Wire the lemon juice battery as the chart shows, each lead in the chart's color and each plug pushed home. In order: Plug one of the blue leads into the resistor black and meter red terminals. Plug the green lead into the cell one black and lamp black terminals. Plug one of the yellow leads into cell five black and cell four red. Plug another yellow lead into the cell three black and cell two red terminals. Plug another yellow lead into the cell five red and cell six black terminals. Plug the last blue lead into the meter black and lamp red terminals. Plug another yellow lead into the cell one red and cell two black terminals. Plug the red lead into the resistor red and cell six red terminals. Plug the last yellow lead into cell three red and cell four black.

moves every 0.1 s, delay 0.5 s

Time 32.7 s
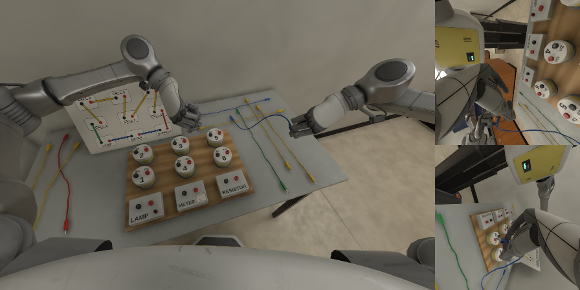C554 R560593336455580539427492432000t518540622i520561624m507549568r489547560e650546269 L487591343573566520491481598011t516469622i518430624m507453580r489457571e379561317

R503479502506497505500 L525515511505502502500
R502481501505498503500t501506498i500494497 L524514511505502502500
R501482501504498502500t501504499i499496498 L523515510505502502500
R500485499t501503499i499497499m500499502r500499502 L523515510504503502500
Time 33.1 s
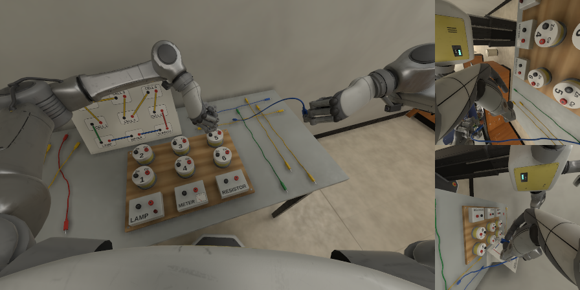C554 R565579339440564548435496424000t518540622i520561624m507549568r489547560e652544263 L500598349571567521497474596012t516470622i518429623m507453580r489457572e392563326

R499486499 L524515511504503502500
R499487499m500499503r500499503 L524515511505502502500
R499488499 L524514510505502502500
R499489498 L523514509505502502500
